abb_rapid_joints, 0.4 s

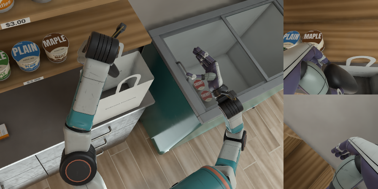R joints 36 55 16 135 -135 63 -66, 495 -298 1297, 72 69 5, 68 -72 15, 93, tips 15 -10 122, 21 103 119, 4 105 123, -13 105 119, -28 101 98. L joints 129 11 -74 45 88 -104 75, 611 34 1335, -9 -46 -88, -84 -44 32, 28, tips 15 -13 122, 15 -79 123, 7 -33 70, -8 -29 64, -17 -31 57. Torso joints 342. Camera 203 293 2103, 28 -37 -89, -46 -86 22
T_ROB_R: MoveAbsJ [36.3,55.2,15.9,134.8,-135.3,63.0,-66.4], vmax, fine, tool0;
T_ROB_R: g_MoveTo 93.1;
T_ROB_R: Set_thumb [14.9,-9.7,122.0];
T_ROB_R: Set_index [21.3,103.4,119.1];
T_ROB_R: Set_middle [3.9,105.1,122.9];
T_ROB_R: Set_ring [-12.5,105.4,119.5];
T_ROB_R: Set_little [-28.4,101.5,98.4];
T_ROB_L: MoveAbsJ [128.7,10.8,-73.5,44.8,87.5,-104.5,74.6], vmax, fine, tool0;
T_ROB_L: g_MoveTo 28.3;
T_ROB_L: Set_thumb [15.1,-12.6,122.3];
T_ROB_L: Set_index [15.4,-79.3,122.9];
T_ROB_L: Set_middle [6.8,-32.5,70.0];
T_ROB_L: Set_ring [-8.1,-29.0,64.3];
T_ROB_L: Set_little [-17.2,-31.3,57.1];
Set_torso [341.7];

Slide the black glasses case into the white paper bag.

T_ROB_L: MoveAbsJ [127.8,11.2,-73.5,46.3,87.4,-104.3,73.3], vmax, fine, tool0;
T_ROB_L: g_MoveTo 13.3;
T_ROB_L: Set_thumb [18.1,-31.6,118.3];
T_ROB_L: Set_index [16.6,-61.7,121.7];
T_ROB_L: Set_middle [6.8,-32.5,69.8];
T_ROB_L: Set_ring [-7.9,-29.1,63.4];
T_ROB_L: Set_little [-16.2,-31.4,57.9];
